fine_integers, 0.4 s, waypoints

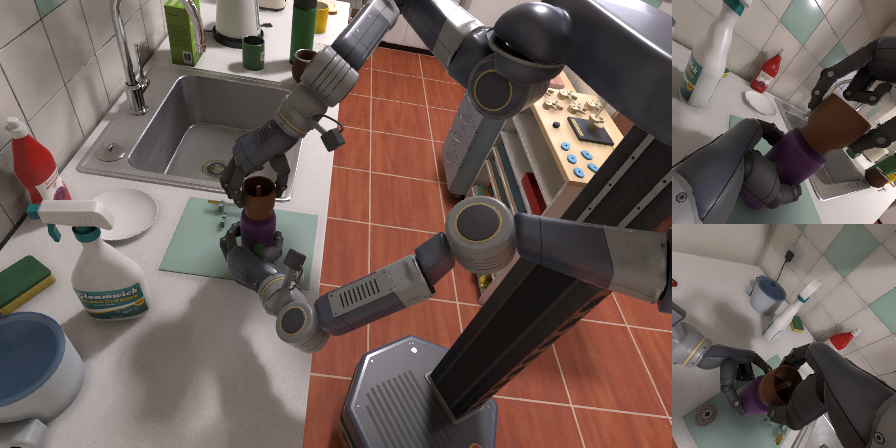R 483 -290 194, -1 1 -100, 100 -8 -1, 51, tips 15 14 124, 24 80 125, 6 80 125, -10 42 56, -22 42 51. L 485 -288 93, -50 -83 -24, -86 51 1, 58, tips 15 -10 124, 24 -83 125, 6 -83 125, -10 -43 56, -22 -42 51. Base. Camera 661 214 720, -39 -56 -73, -89 43 14
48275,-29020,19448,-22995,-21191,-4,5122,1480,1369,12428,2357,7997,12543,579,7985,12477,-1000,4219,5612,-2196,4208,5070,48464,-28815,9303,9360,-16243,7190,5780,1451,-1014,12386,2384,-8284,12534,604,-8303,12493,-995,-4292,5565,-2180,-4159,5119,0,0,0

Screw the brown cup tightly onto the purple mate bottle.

48429,-29089,19125,-29269,-11148,99,3641,1695,4406,11719,2192,6412,12319,624,6525,12111,-1046,4166,5680,-2160,4210,5054,48492,-28767,9299,9366,-16242,7224,4307,1750,-4118,11786,2234,-6689,12333,572,-6619,12059,-1006,-4315,5524,-2129,-4115,5162,5,0,0
